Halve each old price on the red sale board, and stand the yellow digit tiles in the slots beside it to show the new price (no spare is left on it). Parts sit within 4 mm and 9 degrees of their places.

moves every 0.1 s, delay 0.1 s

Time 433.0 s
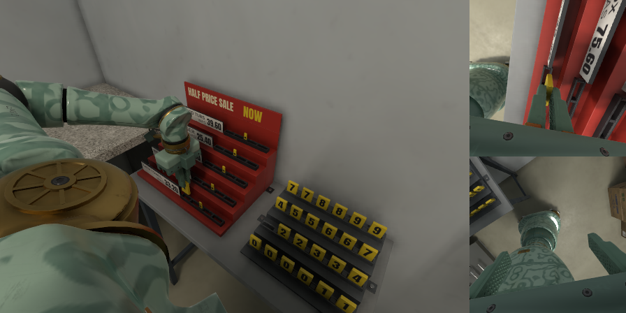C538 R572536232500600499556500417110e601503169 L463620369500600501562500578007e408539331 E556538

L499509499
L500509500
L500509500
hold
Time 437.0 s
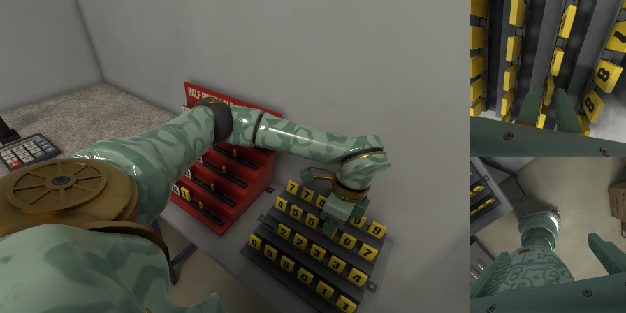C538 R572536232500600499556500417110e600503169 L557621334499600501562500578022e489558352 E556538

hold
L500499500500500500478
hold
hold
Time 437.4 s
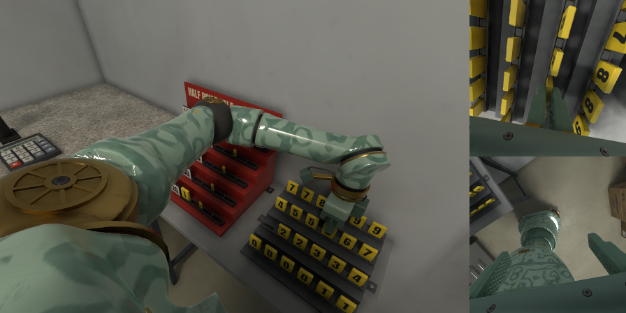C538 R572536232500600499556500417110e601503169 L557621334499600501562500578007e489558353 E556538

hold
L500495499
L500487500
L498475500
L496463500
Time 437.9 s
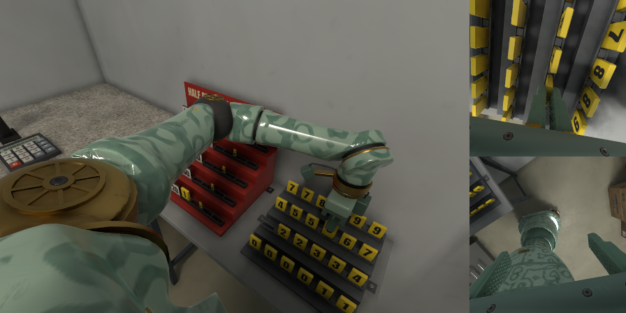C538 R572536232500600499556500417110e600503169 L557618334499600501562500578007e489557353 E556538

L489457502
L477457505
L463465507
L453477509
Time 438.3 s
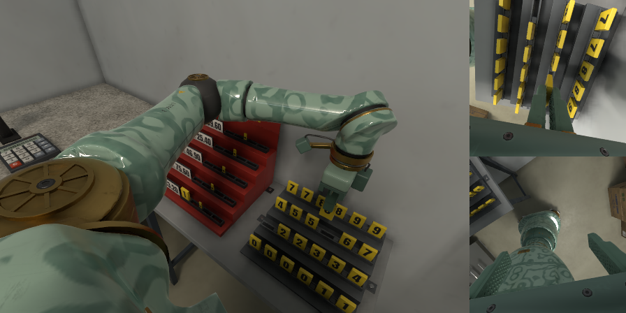C538 R572536232500600499556500417110e600503169 L550600335500600501562499578007e484548355 E556538

L448487510
L446491511
L446493512
L446494513
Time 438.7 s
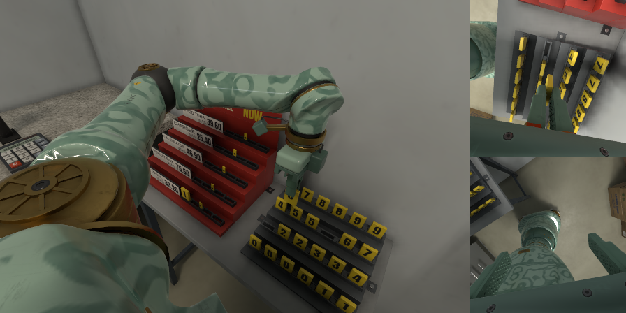C538 R572536232500600499556500417110e601503169 L529594339500600501562500578007e462544357 E556538

L446496515501500500500
L446497516
L447499518
L448500519
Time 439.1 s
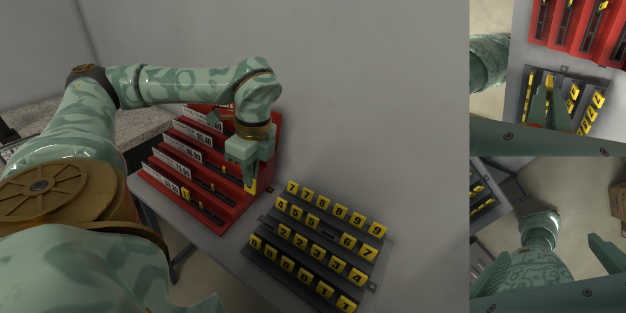C538 R572536232500600499556500417110e601503169 L506592346501600501562499578007e437542352 E556538

L449502521
L450503523
L452509525
L456517523500499500500
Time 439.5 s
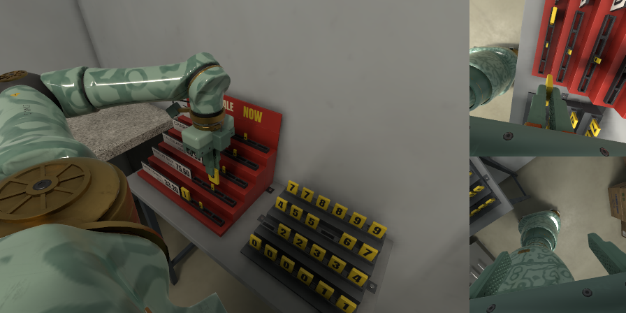C538 R572536232500600499556500417110e601503169 L484593355500600501562499578007e416541339 E556538

L464529519e480501479
L476541513e490503489
L488547507e498504498
L496544503e502504503
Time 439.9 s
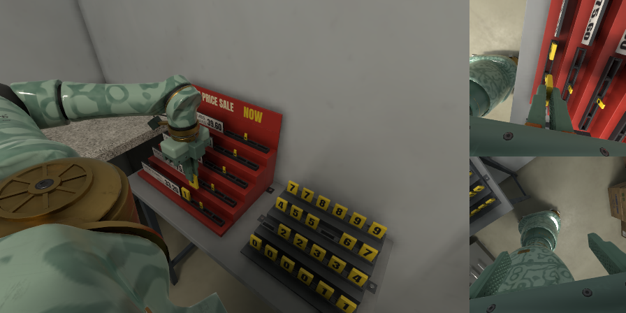C538 R572536232500600499556500417110e601503169 L471608362500600500562500579007e407541331 E556538

L500535501e504505505
L500524500
L500514499
hold
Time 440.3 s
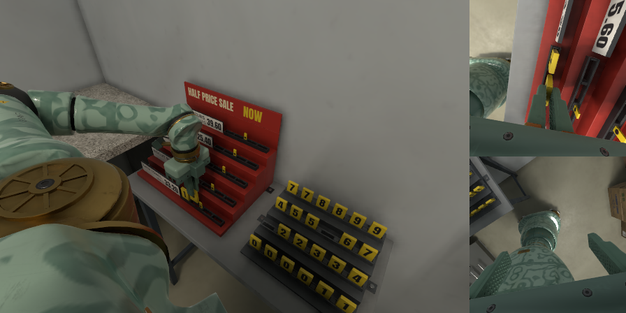C538 R572536232500600499556500417110e601503169 L470621362500600501562500579007e409543332 E556538

hold
hold
L500504500500500501500
L500509500500500502500
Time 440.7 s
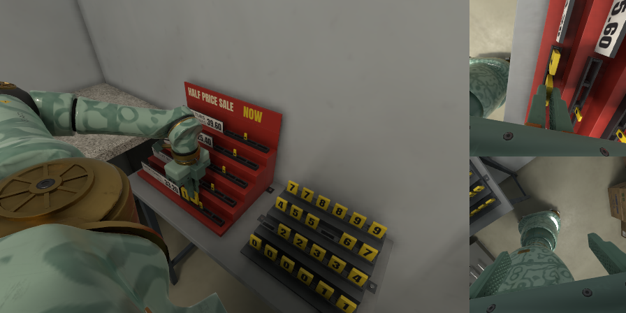C538 R572536232500600499556500417110e601503169 L470622362500600501562499579007e409543333 E556538

L500511500
L500509500
L499505500
hold
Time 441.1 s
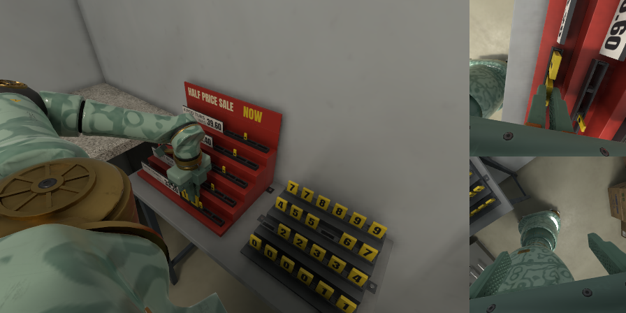C538 R572536232500600499556500417110e601503169 L470627362498600501562501579007e411543335 E556538

hold
L500500499500500500515
hold
hold
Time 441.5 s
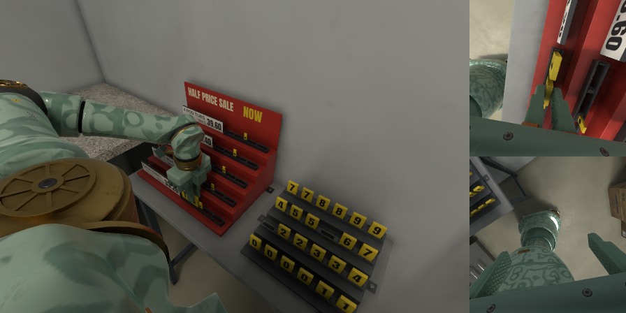C538 R572536232500600499556500417110e601503169 L470627362498600501562501579022e411543335 E556538

hold
L500498500
L500491500
L501481500
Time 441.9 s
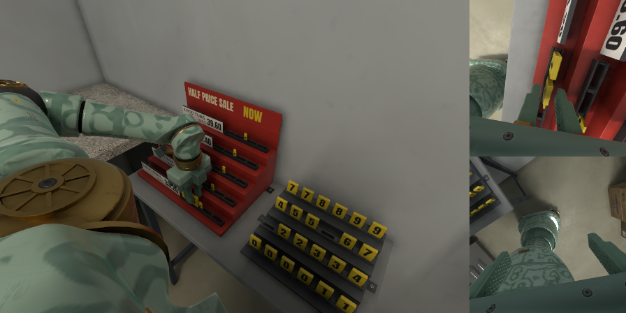C538 R572536232500600499556500417110e601503169 L470626362498600501562501578022e411543335 E556538

L505470498
L511463495
L525467489
L539475484
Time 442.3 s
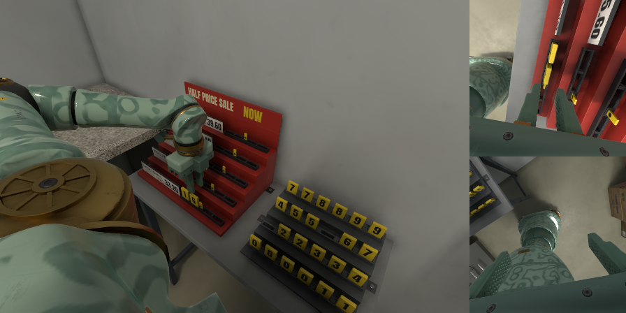C538 R572536232500600499556500417110e601503169 L474613361498600501562500579022e410542333 E556538

L547482482
L549486482
L550488481
L549489481
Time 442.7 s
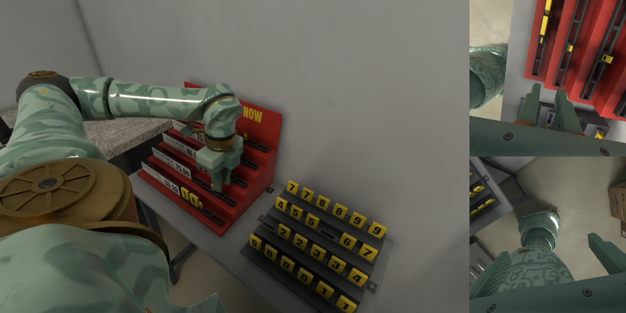C538 R572536232500600499556500417110e601503169 L494606354498600501562500579022e422543344 E556538

L549490481e548501523
L550491482500501499500e552499519
L551491481e554497516
L549493481
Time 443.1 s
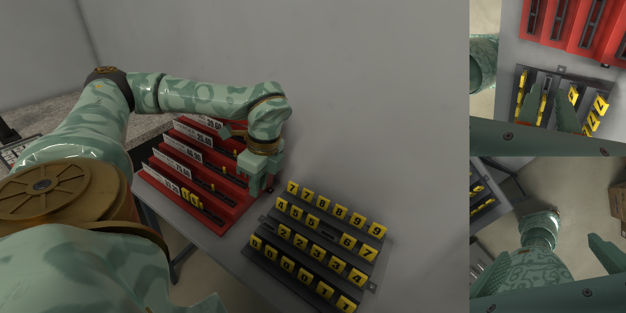C538 R572536232500600499556499417110e601503169 L516602346498600501562500578022e443544354 E556538

L549494481
L550495481
L550496480
L550497480
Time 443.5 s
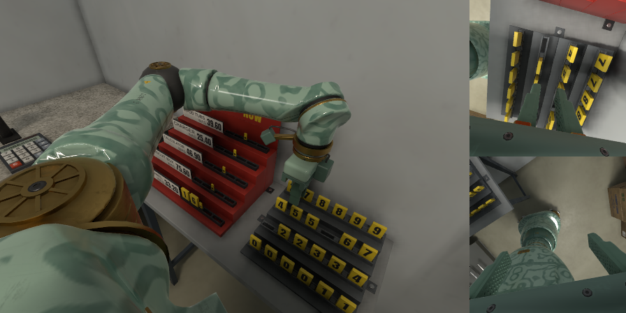C538 R572536232500600499556500417110e601503169 L538600338499600501562500578022e467543357 E556538

L549501480
L548507481
L542520484
L532534488
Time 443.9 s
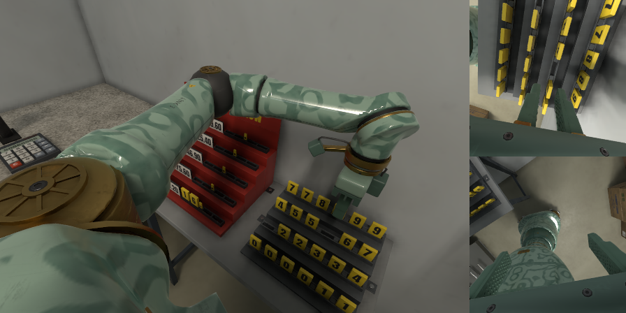C538 R572536232500600499556500417110e601503169 L559601330499600501562500578022e490544354 E556538

L518541493
L507540498
L501531500
L499521501
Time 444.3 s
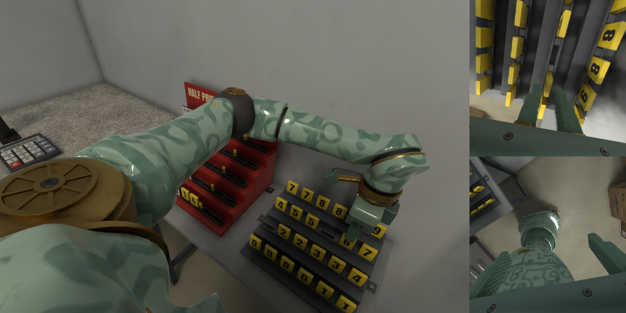C538 R572536232500600499556500417110e601503169 L566618327499600502562500578022e499552349 E556538

L499510500
hold
hold
hold
hold
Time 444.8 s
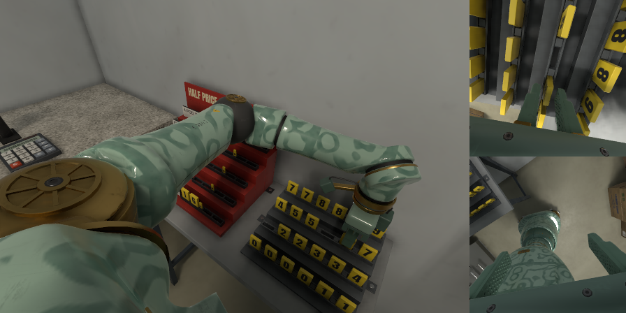C538 R572536232500600499556500417110e601503169 L566622327499600502562499578022e499555349 E556538

L499500500
hold
L499500500
hold
hold
L500499500500500500478
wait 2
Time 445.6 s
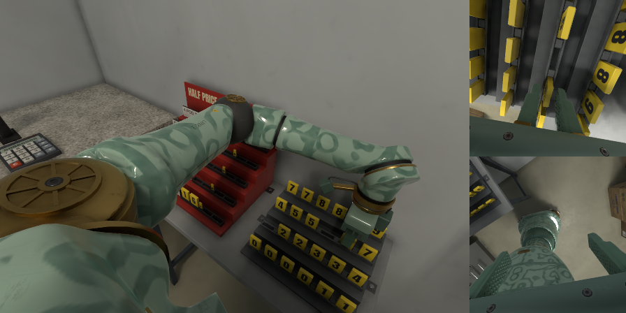C538 R572536232500600499556500417110e601503169 L566622327499600502562499578011e499555349 E556538

L499500500
L499498500
L499491500
L499482500
L494471501
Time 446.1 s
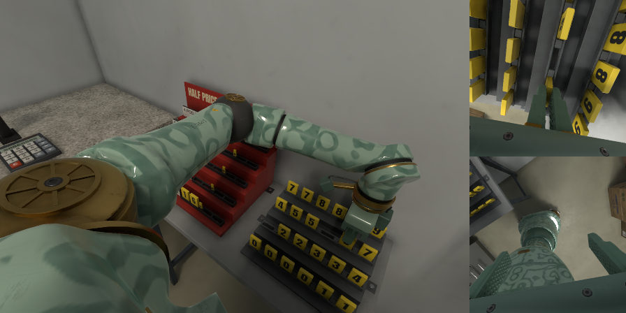C538 R572536232500600499556500417110e601503169 L566620327499600502562499578007e499555349 E556538

L486464504
L470470510
L456482515
L449491517
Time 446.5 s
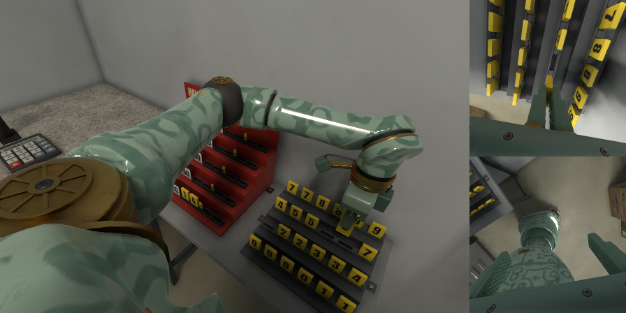C538 R572536232500600499556500417110e600503169 L559608330500600502562499578007e492547353 E556538

L448496517
L447499517
L447501517
L446503517
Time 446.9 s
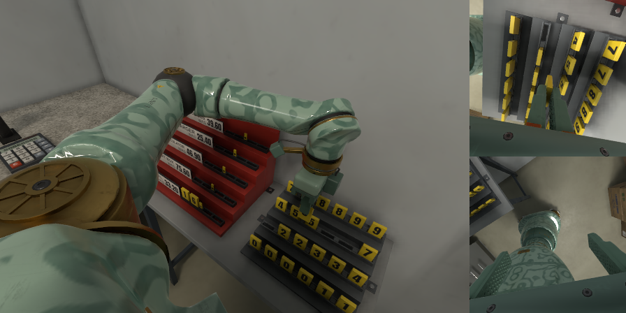C538 R572536232500600499556500417110e601503169 L537605336500600501562499578007e469545357 E556538

L447504517
L447505517
L447507517
L447509517500500500500
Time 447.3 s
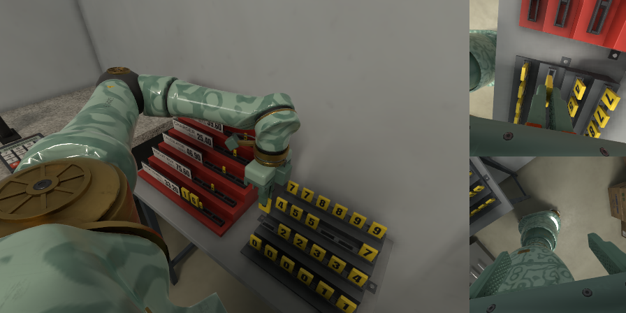C538 R572536232500600499556500417110e601503169 L515606343500600501562499578007e444545354 E556538

L449509517
L450512517
L452516516
L461522513
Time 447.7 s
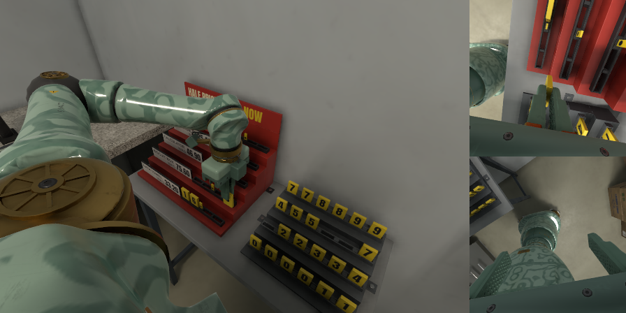C538 R572536232500600499556500417110e601503169 L493611351500600501562499578007e422543344 E556538

L473525509
L486523505
L495518501
L500509500
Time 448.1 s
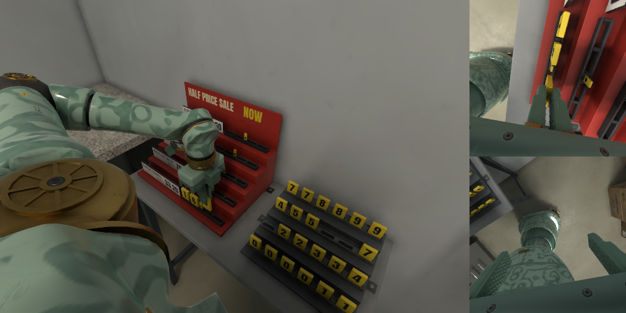C538 R572536232500600499556500417110e601503169 L480621355499600501563500578007e414542338 E556538

hold
hold
hold
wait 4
L501504500500499501500
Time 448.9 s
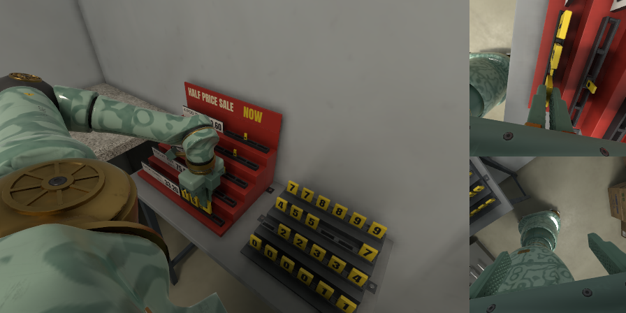C538 R572536232500600499556500417110e601503169 L480623355499600501563500578007e415542338 E556538

L501509500501499502500
L500510500
L500509500
hold
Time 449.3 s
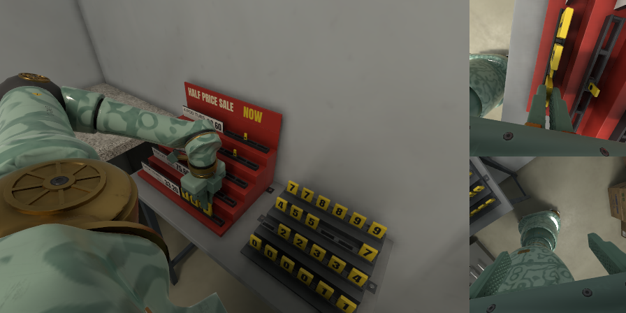C538 R572536232500600499556500417110e601503169 L480626355497600502562500579007e417543340 E556538

L499502500
hold
hold
L499501500500500500515
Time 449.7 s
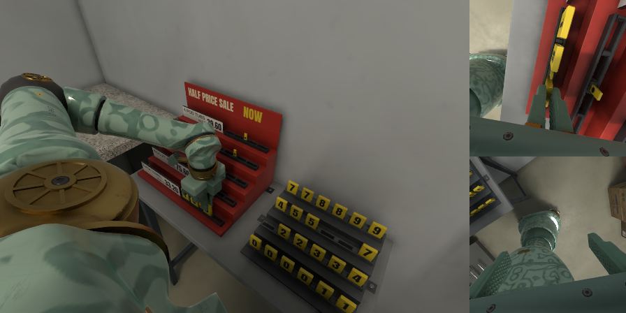C538 R572536232500600499556500417110e601503169 L480627355498600502562500578007e417543340 E556538

hold
hold
hold
L500494499
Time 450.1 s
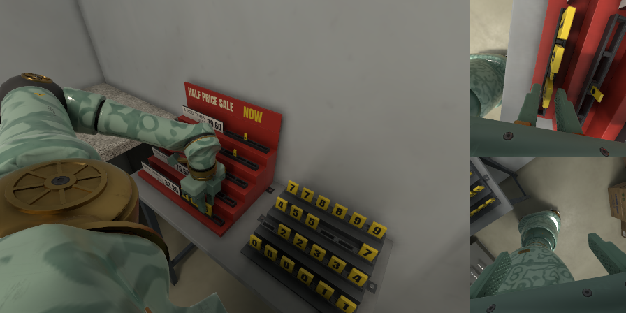C538 R572536232500600499556500417110e601503169 L480628355498600502562500578022e417543340 E556538

L501486499e496502497
L503476497e494502495
L508466493
L517466487
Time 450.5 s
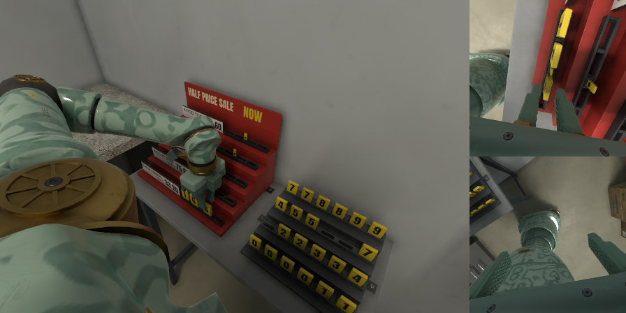C538 R572536232500600499556500417110e601503169 L480622354498600502562500579022e415543339 E556538

L528474479
L536484473499501500500
L538490471
L539494471
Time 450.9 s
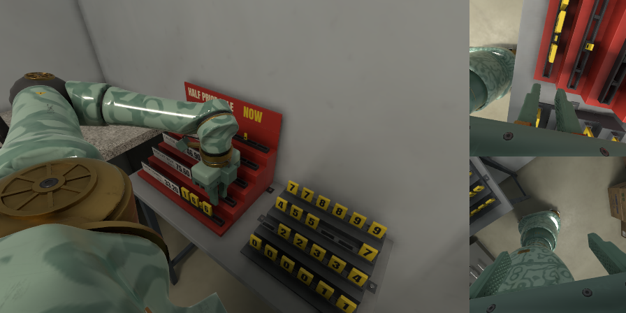C538 R572536232500600499556500417110e601503169 L492611347498600502562500578022e422543344 E556538

L539496471500500499500
L534507473
L526523479
L517536486e527511508
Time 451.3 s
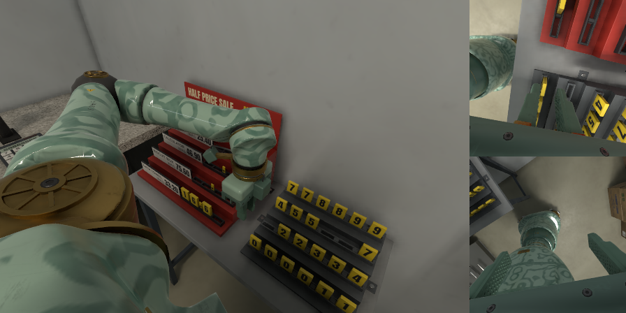C538 R572536232500600499556500417110e601503169 L508610335499600502562499578022e440546353 E556538

L508540493
L502534498
L499525500
L499514501
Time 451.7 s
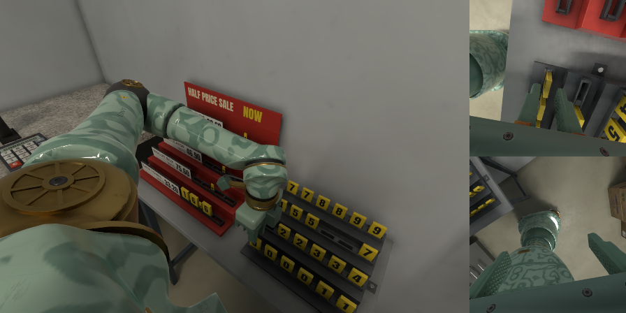C538 R572536232500600499556500417110e601503169 L513626331499600502562500578022e449551355 E556538

L500506500
hold
hold
hold
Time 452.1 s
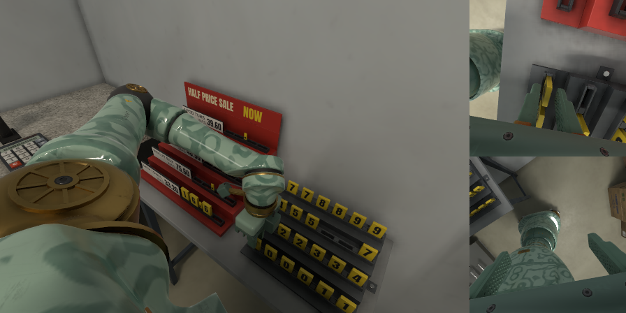C538 R572536232500600499556500417110e601503169 L513629331499600502562499578022e450552355 E556538

L499499500500500500478
hold
hold
hold
L500495500
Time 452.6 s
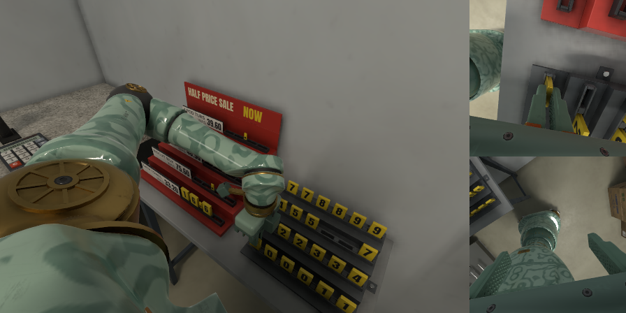C538 R572536232500600499556500417110e601503169 L513629331499600502562499578007e449552355 E556538

L500487500
L496476502
L491467506
L481466513
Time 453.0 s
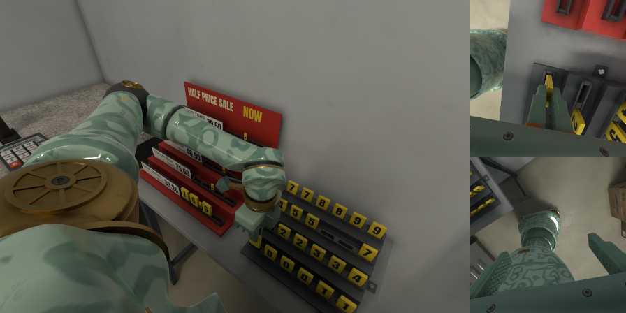C538 R572536232500600499556500417110e600503169 L512624331499600502562499578007e447550355 E556538

L469470522
L460481529
L457495531500500500500
L462510528
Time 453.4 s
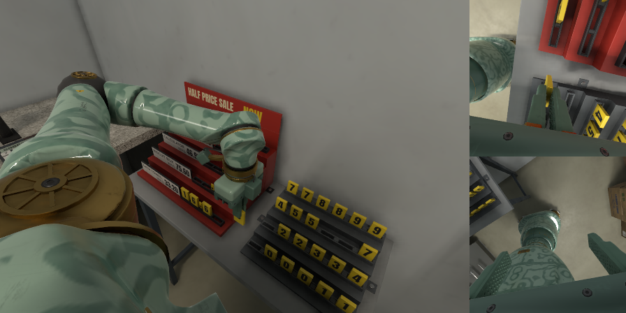C538 R572536232500600499556500417110e601503169 L500612340500600501562499578007e430545349 E556538

L472523520
L485527511
L494523505500500500500
L499513501
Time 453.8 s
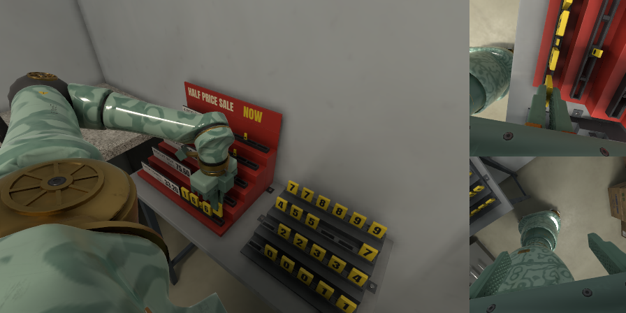C538 R572536232500600499556500417110e601503169 L488619349499600501562500578007e420543342 E556538

L500505499
hold
hold
hold
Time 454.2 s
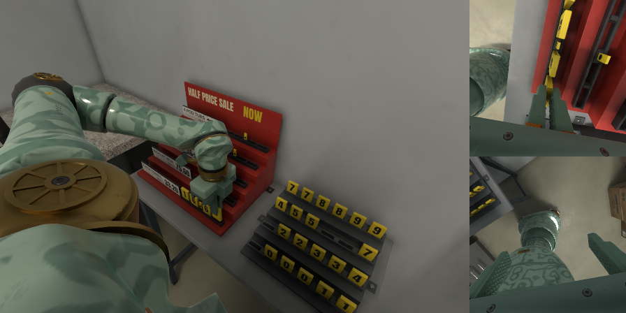C538 R572536232500600499556500417110e601503169 L487623349499600501563500578007e421543343 E556538

L500503500501500500500
L500508500
L500510500501500501500
L500509500
L500505500
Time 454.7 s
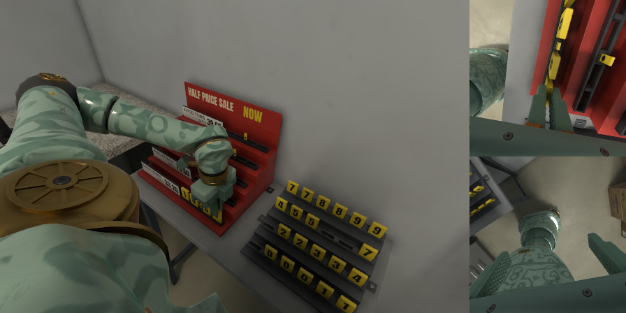C538 R572536232500600499556500417110e601503169 L487626349499600502563499578007e422544344 E556538

hold
hold
L500500500500500500515
hold
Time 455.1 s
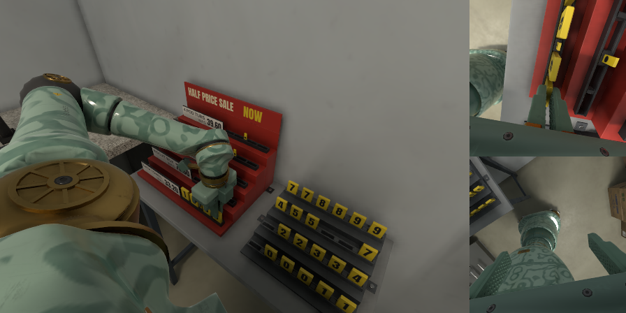C538 R572536232500600499556500417110e601503169 L487627349498600502563499578007e422544344 E556538

hold
hold
L500495500
L500486500
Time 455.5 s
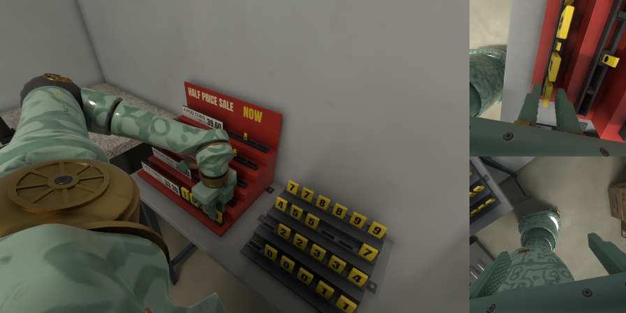C538 R572536232500600499556500417110e601503169 L487627349498600502563499578022e422544344 E556538

L502476498
L507466495
L518466491
L532474484
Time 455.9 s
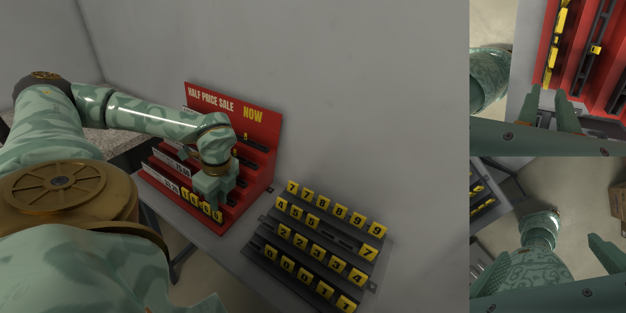C538 R572536232500600499556500417110e601503169 L490616348499600503562499578022e421543343 E556538

L542483480
L546489479e549505524
L547492479e553502521
L547492479
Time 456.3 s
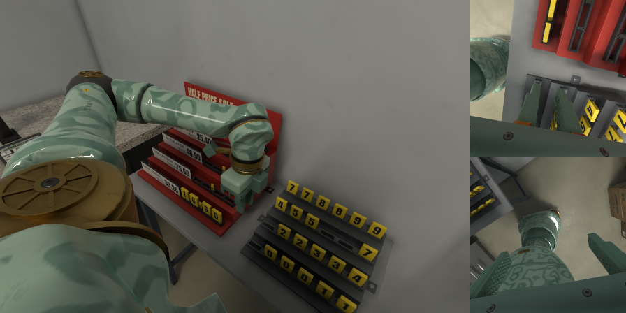C538 R572536232500600499556500417110e601503169 L508609340499600503562499578022e436545351 E556538

L547493478499500499500
L547492478
L546493478
L546495478
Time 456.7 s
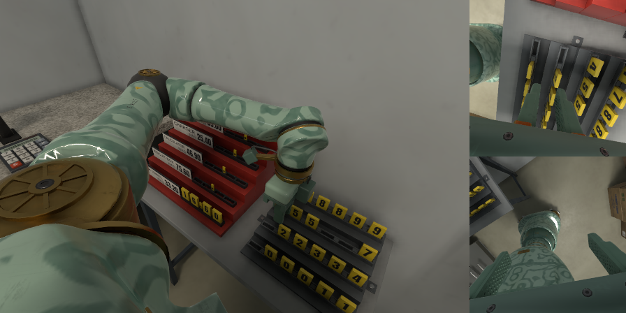C538 R572536232500600499556499417110e601503169 L529606331499600502562499578022e460546357 E556538

L543506480
L537522483
L525534488
L511539494
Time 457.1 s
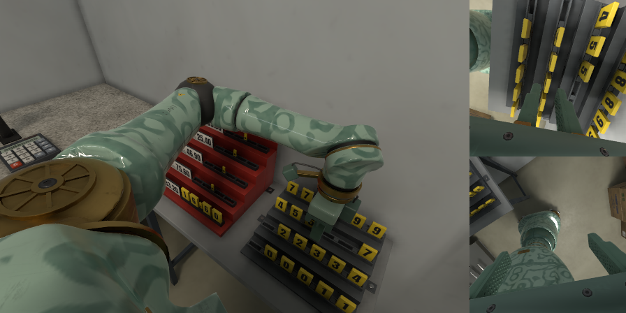C538 R572536232500600499556500417110e601503169 L546612323499600502562499578022e482549356 E556538

L502535499499500499500
L499526500
L499515500
hold
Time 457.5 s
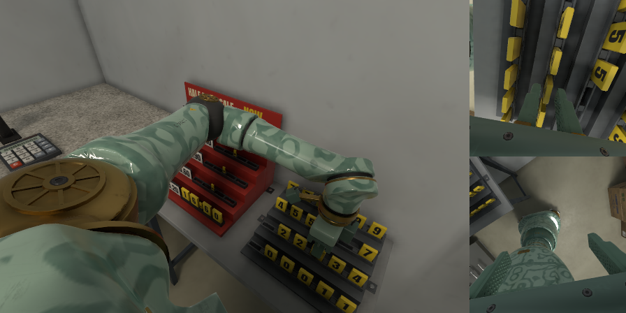C538 R572536232500600499556500417110e601503169 L548625322499600501562500578022e486557354 E556538

hold
hold
hold
hold
L500500500500500500478
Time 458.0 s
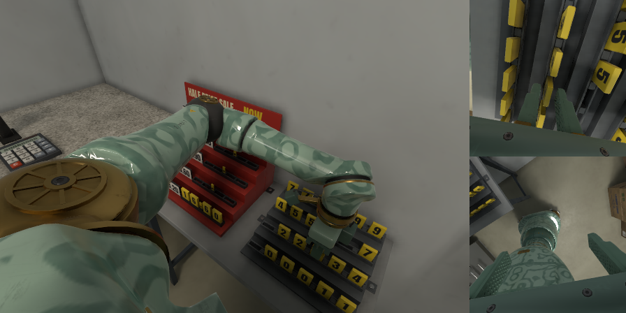C538 R572536232500600499556500417110e601503169 L548626322499600501562499578022e485558354 E556538

hold
hold
hold
L499495500
L499486500
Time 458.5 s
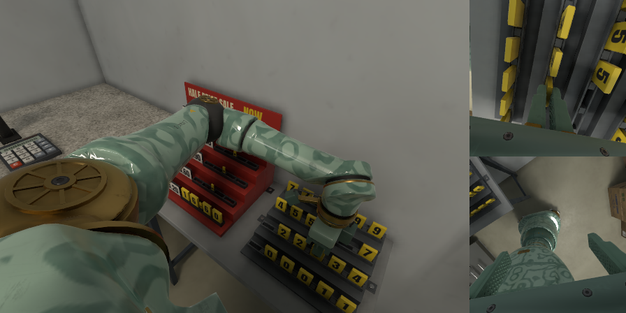C538 R572536232500600499556500417110e601503169 L548626322499600501562500578007e485558354 E556538

L499475501
L497463502
L491457506
L481456513
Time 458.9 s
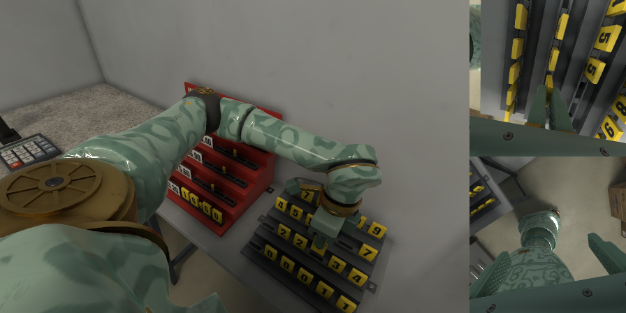C538 R572536232500600499556500417110e601503169 L548616323500600501562499578007e484553355 E556538

L471462521
L463472527
L458481531
L455487533
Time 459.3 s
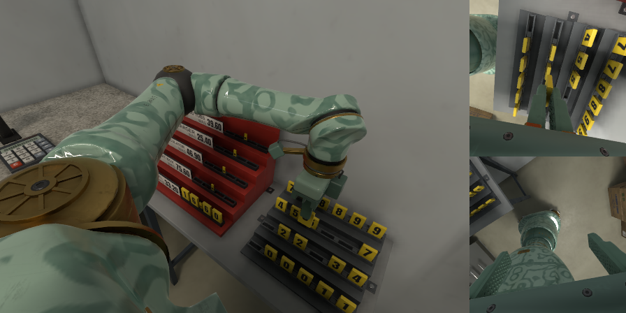C538 R572536232500600499556500417110e601503169 L537600331500600501562499578007e470544357 E556538

L455492533
L455495533
L454497533
L454500533
